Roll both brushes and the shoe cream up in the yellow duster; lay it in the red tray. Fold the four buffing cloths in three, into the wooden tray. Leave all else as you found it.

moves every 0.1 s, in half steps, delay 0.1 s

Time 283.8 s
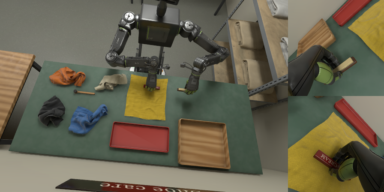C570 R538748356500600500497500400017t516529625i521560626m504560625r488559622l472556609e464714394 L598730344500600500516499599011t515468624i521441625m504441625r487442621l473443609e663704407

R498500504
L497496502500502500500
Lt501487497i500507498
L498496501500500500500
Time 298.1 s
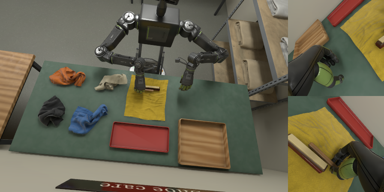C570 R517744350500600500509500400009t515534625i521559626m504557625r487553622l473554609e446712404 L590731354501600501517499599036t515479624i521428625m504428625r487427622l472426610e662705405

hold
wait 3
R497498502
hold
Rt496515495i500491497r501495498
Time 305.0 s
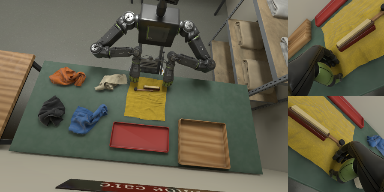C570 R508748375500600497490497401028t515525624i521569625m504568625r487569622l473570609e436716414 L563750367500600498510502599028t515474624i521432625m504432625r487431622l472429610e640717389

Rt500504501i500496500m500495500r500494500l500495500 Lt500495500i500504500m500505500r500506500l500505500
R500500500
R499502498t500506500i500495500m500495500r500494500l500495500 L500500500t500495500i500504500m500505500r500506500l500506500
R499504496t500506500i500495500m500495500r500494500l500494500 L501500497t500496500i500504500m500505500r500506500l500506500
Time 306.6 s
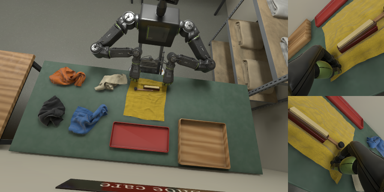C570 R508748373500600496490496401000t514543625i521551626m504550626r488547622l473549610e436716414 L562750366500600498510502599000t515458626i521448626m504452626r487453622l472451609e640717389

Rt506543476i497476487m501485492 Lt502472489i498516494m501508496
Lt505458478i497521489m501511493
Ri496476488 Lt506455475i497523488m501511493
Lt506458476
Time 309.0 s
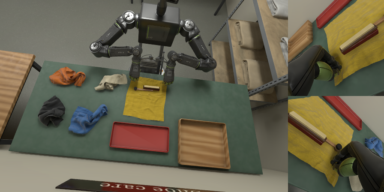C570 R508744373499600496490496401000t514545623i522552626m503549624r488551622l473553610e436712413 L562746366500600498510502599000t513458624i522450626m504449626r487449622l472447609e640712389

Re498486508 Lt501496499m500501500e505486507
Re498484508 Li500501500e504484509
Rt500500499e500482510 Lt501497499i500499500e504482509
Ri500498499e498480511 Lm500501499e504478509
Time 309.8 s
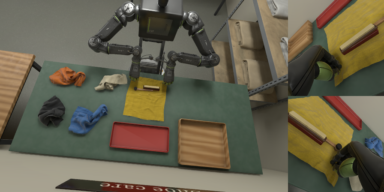C570 R508745373499600497490497401000t514544622i523552625m503550625r488551622l473553610e436703417 L562746366500600498510502599000t513457623i522449626m503450626r487449622l472447609e642703393

Re501478509 Le501478509
Re501480509 Le501480509
Re500482507 Li500502499e500482507
R501498504e501484504 Lt501496499e502484506
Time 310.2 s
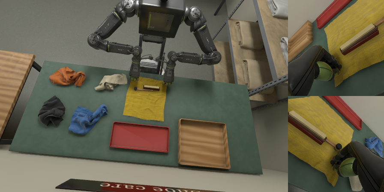C570 R507745373500600497490497401000t514544623i522552626m503550625r488551622l473553610e436698419 L562746366501600498510502599000t513457623i522449626m503450626r487449622l472447609e642699395

Re501488504 L499496503e501488504
Rm500499500 Le499490503
R501496502 L501496502
hold
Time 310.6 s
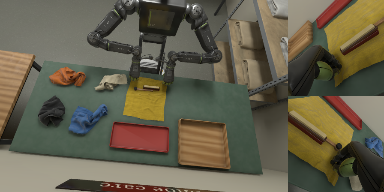C570 R508745373500600497490497401000t514544623i522552626m503550626r488551622l473553610e436696420 L562746366500600498510502599000t514456623i523449626m503450626r487449622l472447609e642697395

hold
Li499502499
Rm501500499
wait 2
R500498493m500499500 L497498492
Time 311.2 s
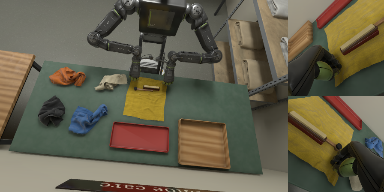C570 R508744373500600497490497401000t514544623i522552626m504550625r488551622l473553610e436696420 L563746366500600498510502599000t514456623i522448626m503450626r487449622l472447609e642697395

R499500481 L496500481
R498504477 L496502476
R498506477 L496504476
R499510481 L496510481
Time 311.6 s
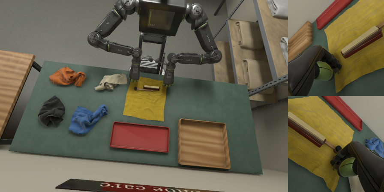C570 R507746368500600497490497401000t514544623i522552626m504550625r488551622l473553610e437696419 L562747361500600498510502599000t514456623i522448626m503450626r487449622l472447609e641697394

R498514487 L498516487
R500514493i500498499 L498516494
R502510499 L499512498
R501506502t501507499i499494498m500494499r500496500l500498500 L500506500
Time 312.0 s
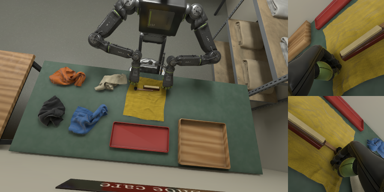C570 R507748366500600496490496401000t514544623i522551625m504550625r488551622l473553610e438697419 L561750358500600498510502599000t514456623i522448626m503450626r487449622l472447609e640698395

Rt503524492i498486495m501491497l500496500 Lt501491498i499507498m501506499r500504500l500504500
Rt505537482i497479490m502488494 Lt503475492i498515495m501509497
Rt506540478i496477488m502488493 Lt506462482i497522490m502513494
Lt507459478i495523488m502513493
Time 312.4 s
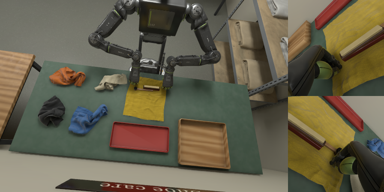C570 R507748365500600496490496401000t513552622i522548625m502547625r488547622l473549610e438698419 L561750358500600497510503599000t514450623i524452625m503452626r487453622l472451609e640698395

Rt507532480m503489494 Lt506465479i494521489
R500504507t507532481i497478489 L503502508i496522488
R500502514t507531481 L502500513
R502502520 L504500519e504496502
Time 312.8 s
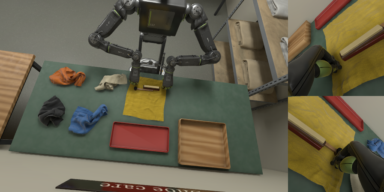C570 R507748366500600496490496401000t514554622i522550626m503548625r488547622l473549610e438698419 L561750359500600497510503599000t513446622i522452625m503453626r487453622l472451609e640698395

R503502525i496476488 L504500524
R501502526 L504500524
R501502526t507531480m502488493 L504500524
R503502525t507532480 L504500524
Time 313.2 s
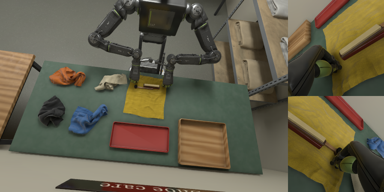C570 R508748371500600496490496401000t514554622i522550625m503548625r488547622l473549610e437698421 L562750363500600497510503599000t513445622i522452625m503453626r487453622l472451609e641698396

R502502523 L503500522
R500502524e495498503 L503500522
R500502524 L502500523
R503502525 L503500522
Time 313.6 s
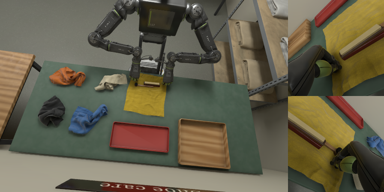C570 R508748375500600496490496401000t514554622i523550625m504548625r488547622l473549610e436698421 L562750368500600497510503599000t513445622i522452625m503453626r487453622l472451609e642699397

R501502526 L504500524
R500502524 L504500524
R500502524 L503500522
R500502524 L503500522
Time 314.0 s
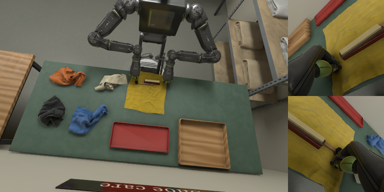C570 R508748379500600496490496401000t514554622i523549625m504548625r488547622l473549610e436699423 L563750373500600497510503599000t513445622i522452625m503453626r487453622l472451609e642700398

R500502524 L504500524
R500502524 L506500523
R500502524 L505500521e504498502
R499502523 L505500521
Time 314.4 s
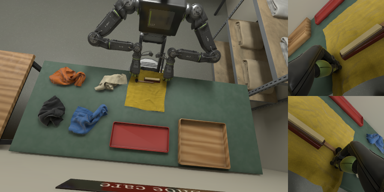C570 R509748384500600496490496401000t514554622i523549625m504548625r488547622l473549610e435700424 L564750377500600497510503599000t513445622i522452625m503453626r487453622l472451609e643701399

R498502518 L505500518
R499502516 L504500512
L502500506
hold
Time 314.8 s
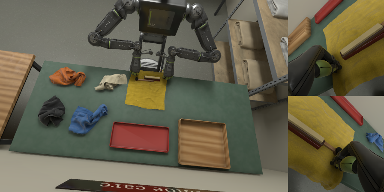C570 R509748386500600496490496401000t514554622i523549625m504548625r488547622l473549610e435701425 L564750380500600497510502599000t513445622i522452625m503453626r487453622l472451609e643701399

hold
hold
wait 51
R499490506493500500500t506531480 L502490503491498501500i496520490
R499480506484500501500t504517490i497488494m500498497r499508502l498507501 L502478506482500503500t505483490i498511495m501502497r499492501l498493502
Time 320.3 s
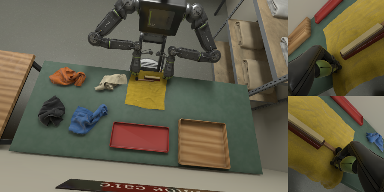C570 R508748386500600494490494401000t514554622i523549625m504548625r488547622l473549610e435701425 L564750380500600495510505599000t513445622i522451625m503453626r487453622l472451609e643702400

R499476506476500504500t501486502i499510501m499522503r499521502l496522503 L500474507478500503500t502515502i500488501m499483501r499480502l497477503
R500478507473500504500t501459504i500531501m499535502r498535500l498532501e502506503 L500476507473500504500t501540504i500469501m500468501r500464500l499469501
R503482508470498502500t502456504i500531501m500531502r500529499l501529499e502508506 L501480509469502504500t502543504i498466500m500469501r500473500l502470498
R502484506468498503500i500523500m502520498r501516498l503518497 L501484509468502503500t502538503i499474500m502480500r502485498
